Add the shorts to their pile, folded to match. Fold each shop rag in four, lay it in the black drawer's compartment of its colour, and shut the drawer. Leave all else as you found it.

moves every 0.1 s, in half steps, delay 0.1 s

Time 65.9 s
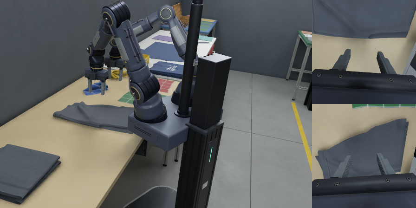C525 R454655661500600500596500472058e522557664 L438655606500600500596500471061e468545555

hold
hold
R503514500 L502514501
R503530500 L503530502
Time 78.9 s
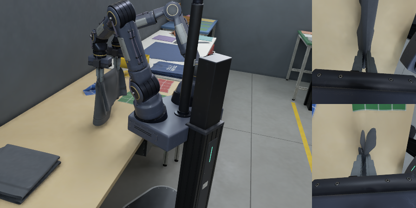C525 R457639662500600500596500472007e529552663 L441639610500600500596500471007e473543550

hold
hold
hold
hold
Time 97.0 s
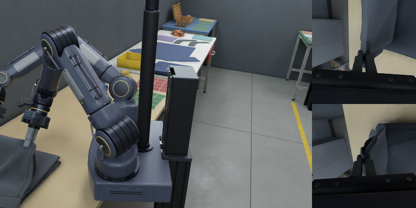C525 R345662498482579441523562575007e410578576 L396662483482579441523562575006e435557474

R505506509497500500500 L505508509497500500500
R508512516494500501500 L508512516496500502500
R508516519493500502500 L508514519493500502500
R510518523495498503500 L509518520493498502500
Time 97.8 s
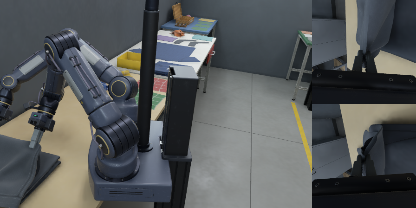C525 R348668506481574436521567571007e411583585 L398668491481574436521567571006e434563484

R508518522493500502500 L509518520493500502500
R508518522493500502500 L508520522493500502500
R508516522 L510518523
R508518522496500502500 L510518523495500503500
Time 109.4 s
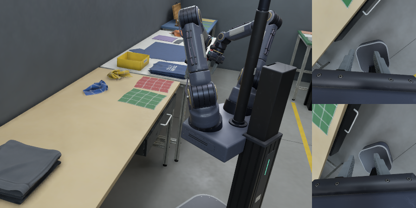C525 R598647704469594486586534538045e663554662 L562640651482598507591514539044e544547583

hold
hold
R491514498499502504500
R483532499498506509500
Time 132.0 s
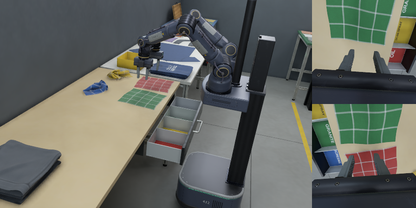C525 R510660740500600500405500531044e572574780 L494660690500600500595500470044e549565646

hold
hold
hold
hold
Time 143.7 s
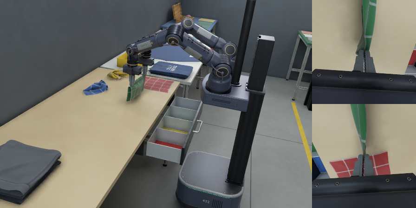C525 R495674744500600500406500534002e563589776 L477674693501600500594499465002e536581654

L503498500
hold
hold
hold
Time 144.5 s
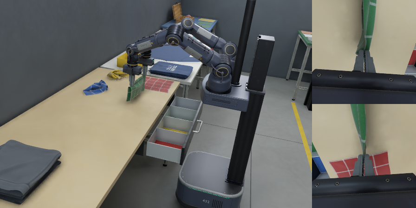C525 R495674744500600500406500534002e563589776 L477674693501600500594499465002e536581654

hold
hold
hold
hold
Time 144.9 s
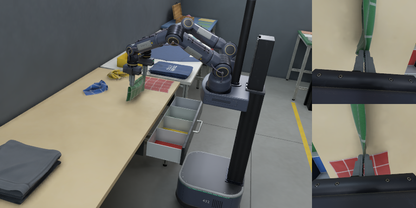C525 R495674744500600500406500534002e563589776 L477674693501600500594499465002e536581654

hold
hold
hold
R507504501 L507504498500500503500
R511512499502500504500 L512510497501500506500
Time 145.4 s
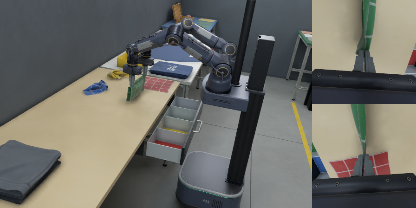C525 R495674744500600500406500534002e563589776 L477674693501600500594499465002e536581654

R515518497502500507500 L517516495502498507500
R519518495503500510500 L519518495504498508500
R519520495504500511500 L518518494504500511500
R519518495504500511500 L519516495503500512500
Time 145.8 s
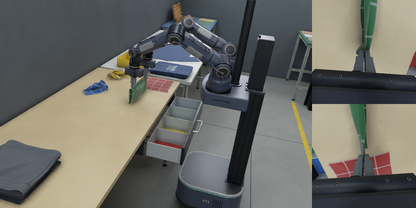C525 R498678743495600501406494534002e564586776 L480678692496600502594505466002e538578651

R519514495504500511500 L521514493503500512500
R522512495506500512500 L521512493504500514500
R521510493504500514500 L518510494506500512500
R521508493504500514500 L518508494506500512500
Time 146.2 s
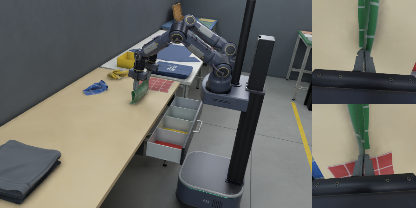C525 R502682741486599505407486534002e566581775 L484682691487599505593514466002e541575649

R518510496506500512500 L519510495503500512500
R519510495506500512500e507486488 L521510493503500512500
R519510495504500511500 L519510495504500514500
R519510495503500512500 L518508494504500514500
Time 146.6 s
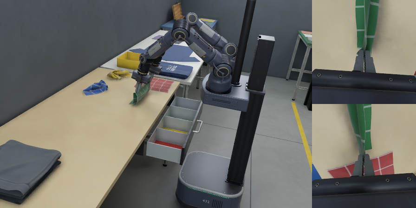C525 R506684740478597508409476533002e568578772 L487684689479597508592523467002e544571649

R518510496504500514500 L517508495504500514500
R517510498504500514500 L517510495504500511500
R515510497506500512500 L515510497504500511500
R515510497506500512500 L515510497503500512500
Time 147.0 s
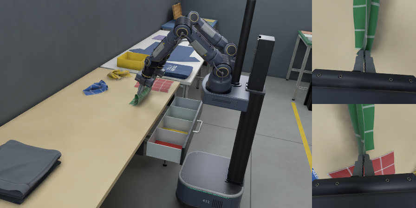C525 R509686739469594510411467532002e570574766 L491686688470595511589532468002e545568651

R515510497506500512500 L515512497504500514500
R515510497504500511500 L517514498506500512500
R514510496504500511500 L524522499505500507500
R514508496504500511500 L520512498503500510500e514500659
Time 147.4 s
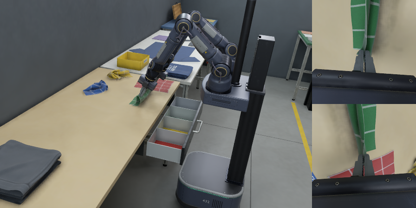C525 R511688738462592514414460531002e571572760 L493689687463592514586540469002e546566661

R514508496504500511500 L511502496503500512500e520510659
R514508498504500514500 L507494495503500515500e519518622
R515510497504500514500 L509504492504498514500
R515510494506500512500e512504436 L512506491503500515500
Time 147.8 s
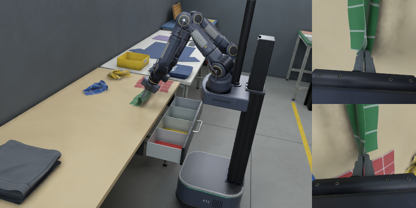C525 R513691738455588516417452530002e573571749 L496691687457589517583547470002e550567689

R514510496506500512500e511506445 L512508494503500515500
R515508497504500514500e509510453 L514508496504500514500
R517510498504502514500e506512464 L515510494506500512500
R517510495504502514500e500514474 L515510494503500512500
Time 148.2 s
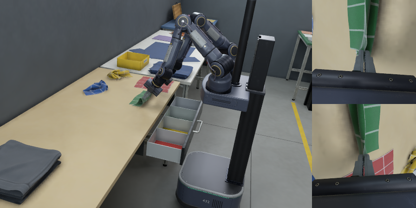C525 R516693737447583519422444528002e575572738 L498693686448583520578555472002e549573700

R515510497504500511500e496514482 L514510496503500512500
R515508497504500511500 L514510496504500514500
R517510495504500514500 L515510494504500514500
R515510494504500514500 L515510494504498514500
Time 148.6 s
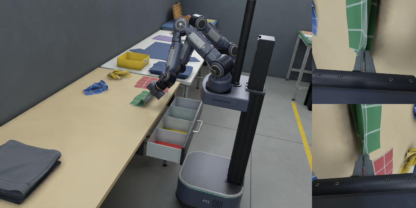C525 R519695735440577522428436526002e575576732 L501695684440577522572564474002e546581705

R515510497504500514500 L517508495506500512500
R518508496506500512500 L518510494506500512500
R519510495506500512500 L519510495504500514500
R519510495504500514500 L519510495503500512500
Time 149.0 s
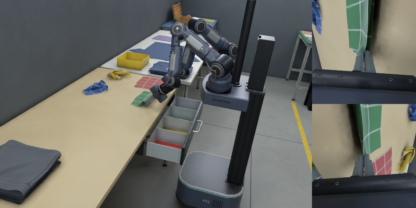C525 R522698734433570524434429523002e574580729 L504698683434571525566571476002e543589707

R519510495503500512500 L519510495503500512500
R518508494504500511500 L518510494504500511500
R517508495504500508500 L515508494503500510500
R512506497502500507500 L512504497502500507500
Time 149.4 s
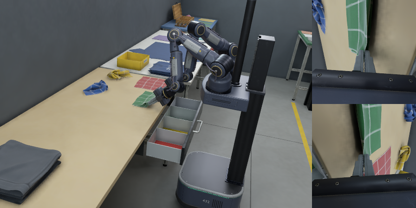C525 R526700733428564526440423521002e573585724 L508700682428565527561576478002e540597707

R508504499501500506500 L508502499
L506500499500500503500
hold
hold
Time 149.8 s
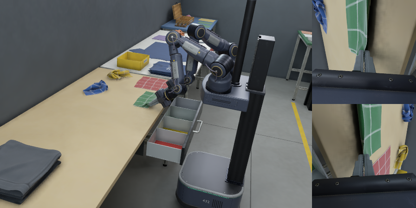C525 R527701732426562526442421521002e573587722 L509701682427562527559578478002e539599707

R502498501500500500514 L502498501502498501514
hold
L503498500500500500500
hold
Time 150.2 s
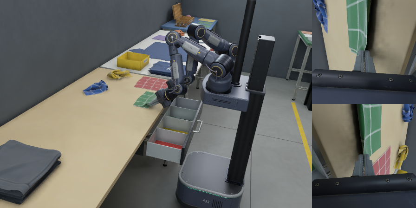C525 R527701732426562526442421521002e573586723 L509701682426562527558579479015e539599707

L502498501
hold
hold
hold
R511492499 L512490497
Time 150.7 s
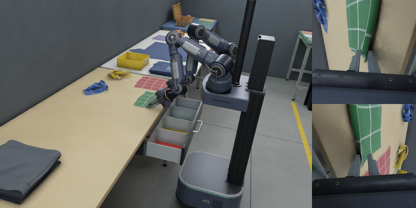C525 R527701733426562526442421521016e573586723 L509700682426562527558578479016e539599707

R519484495500500500503 L525480491500500500504
R527476491 L534470489
R530474491500502500505 L534468489500498497507e510478503
R528474497500502497500 L524472496499492492500
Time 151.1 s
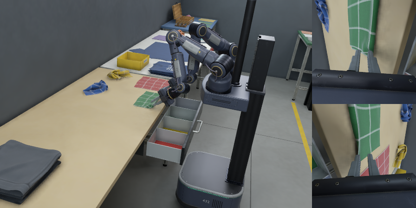C525 R531697731426562526442421521021e576583722 L514696679427563527559578479017e540596706

R520476503498500493504 L510478503498488486509
R511480511496500489500 L501484508498484483500
R504482518494500485503 L498486509496484482503
R500482523494502482500e508460542 L498486509495482481500
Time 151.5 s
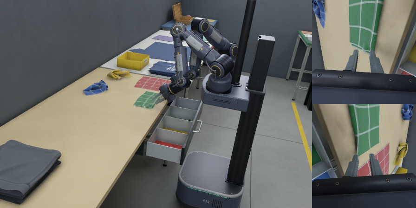C525 R534693733431568525436426523028e578575727 L515692680432571519569570485029e547583708

R500482523495502483503 L498486509496484482503
R500484523495500483500 L500486510498484480500
R500484523494500482504 L498486509498484480503
R500484523494502482500 L500486510498484480500
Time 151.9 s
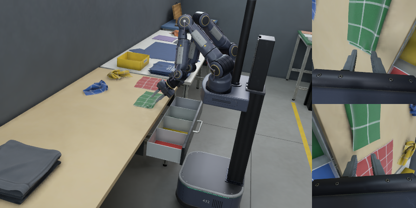C525 R533689737440577522428436526035e580568735 L514690682441580510580560492035e556571707

R500482523492502484503 L500486510496482482503
R501482521494500485500 L499486507495482481500
R501482524494500485500 L498484509496484482500
R499484527494500485500 L500484510499484482500
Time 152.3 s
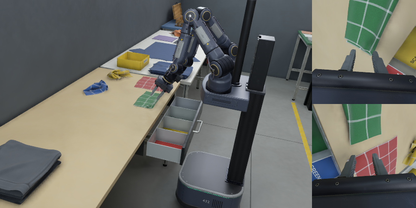C525 R533687741448583520422445529038e582563741 L514687684450587502587550500038e561564703

R498484532496500486500 L501486511500482484503
R499482537496500489500e516482515 L499490514501480486500
R501482541497498490500 L498492516503478490500
R500484546497498490500 L498492516506476492500
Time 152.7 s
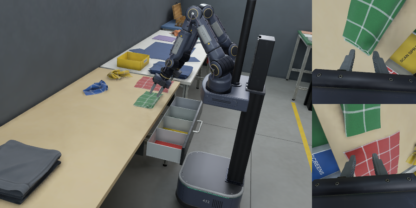C525 R533683749457589516417454531038e587558746 L513685687461592496591539514041e564558696

R500484548496498489500 L499490517506476492503
R501484547496498489500 L499490517506476492500
R501484547497498490503 L499492517505476494500
R501484544497498490500 L500492516505476494500
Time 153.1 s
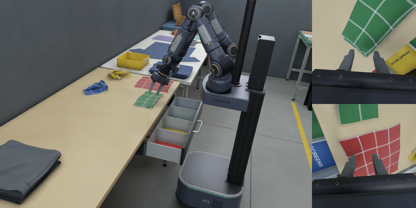C525 R532680759463592513413461531038e587556762 L513683690467594493589534531044e564556695

R500482546497498490500 L499492517506476492500
R500482546497498490500 L499492517506478492500
R501484544497498490500 L499492517506478492503
R501484544496498489500 L500490516506476492500
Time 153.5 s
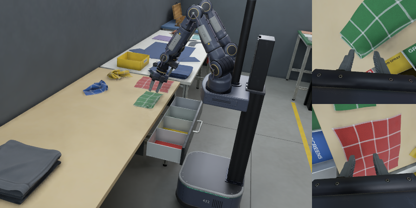C525 R532677767469594511411467531041e589556776 L512682693472596492585528545044e564556694

R499484543496498489500 L498490516505476494505
R500482546497498490500 L498492516505476494500
R499484543497498490500 L499492517506478492505
R499484543497500490500 L500492516506478492500
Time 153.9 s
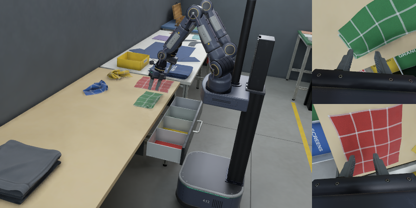C525 R531673776476597509408475530041e593557789 L512680697479597492577522560050e564556694

R498484544497500490500 L499490517506478492500
R500482546497498490500 L499492517506476492500
R501482544497498490500 L499492517506476492500
R501482544497498490500 L500492516505476494503
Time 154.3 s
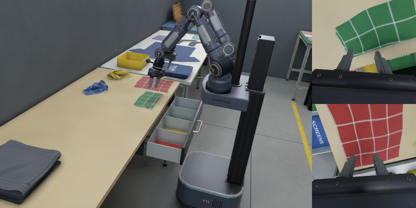C525 R531670787484599506406483530041e596559798 L511679701486599493566514574050e564557694

R499482543497498490500 L499492517505478494500
R500482546496500489500 L499490517506476492500
R498482544496500489500 L498492516506476492500
R499484543497498490500 L498492516506478492500
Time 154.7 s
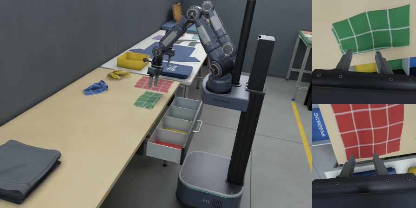C525 R531667795491599504405490530041e598560802 L511677704492600495554508584053e563557695

R499482543497498490500 L499490517506478492500
R501484541496498492500 L499490517505478494503
R500486536498500493500 L499492514505480494500
R500488528499500494500 L500494510504484495500
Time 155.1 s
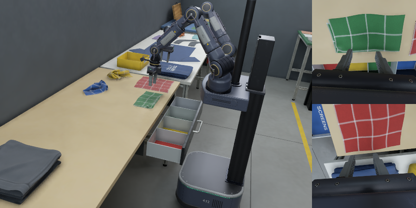C525 R530664804497600501404497529041e598563806 L510676708497600498541503591053e562558695

R499490520499500494500 L499494507504488495500
R501494511 L502496504
hold
hold
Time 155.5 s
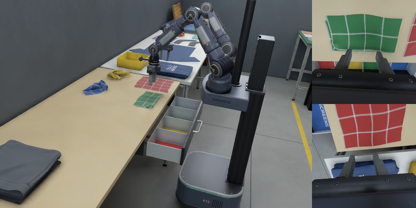C525 R530662808500600500404500529041e598564808 L510675710500600500534500594056e562559695

L501500498
hold
hold
R501498496 L501500496
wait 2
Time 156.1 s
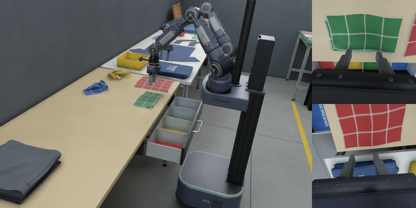C525 R530662808500600501404500529041e598564807 L510675709500600500534500594056e561559695

hold
L498512499
L494530501502498501497
L493548502502496501500
L492558504500496500500
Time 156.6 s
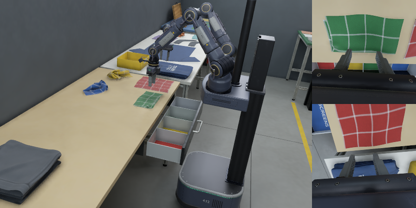C525 R530662807500600501404500529041e598564807 L509678710500600500534500594056e559561696

L490564503499496502500
L489564504502496501497
L490564503502496501500
L492560501500496500500
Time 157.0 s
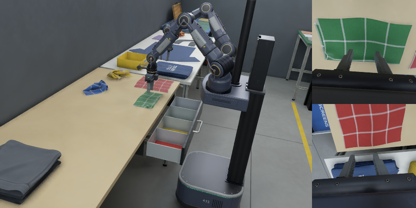C525 R530662808500600501404500529041e598564807 L506693711500600500531500595050e551571700

L496550502e477542520
L499534502
L500518500
hold
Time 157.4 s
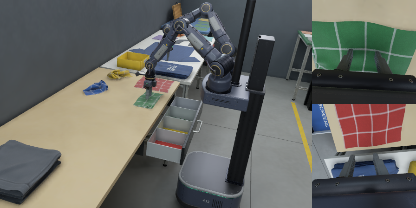C525 R530662808500600501404500529041e598564807 L505702711500600500530500596050e547578703

hold
hold
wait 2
L501496498
hold
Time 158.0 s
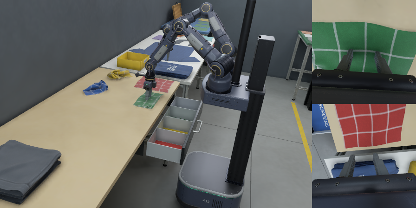C525 R530662808500600501404500529041e598564807 L505703711500600500529500596050e547578703

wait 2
L501500498
L501502498
L501504498
L501506498
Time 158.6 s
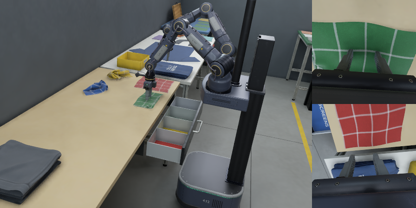C525 R530662808500600501404500529041e598564807 L505703711500600500529500596050e547578703

L501506498
L503504500
L503502500
hold
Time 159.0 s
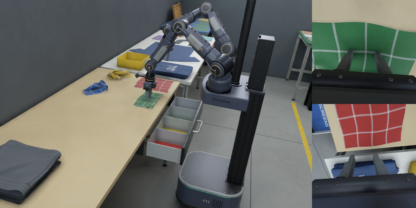C525 R530662808500600501404500529041e598564807 L505704711500600500529500596050e546579703

L501500498
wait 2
L501500498502500501493
L501502498
L501504498
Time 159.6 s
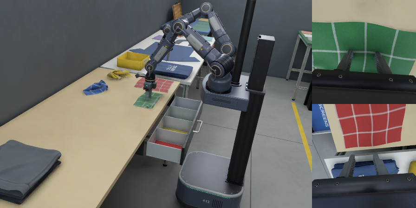C525 R530662808500600501404500529041e598564807 L505704711500600501529500596050e546579702

L501506498500500500504
hold
L502504497
L502504497500500500494
hold
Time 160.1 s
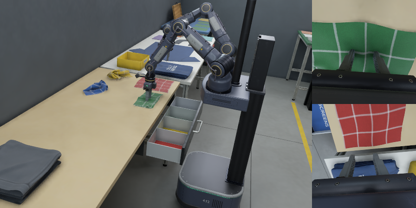C525 R530662808500600500404500529041e598564807 L505704711499600500529500596044e546579703

hold
hold
hold
hold
L503504500500500500495
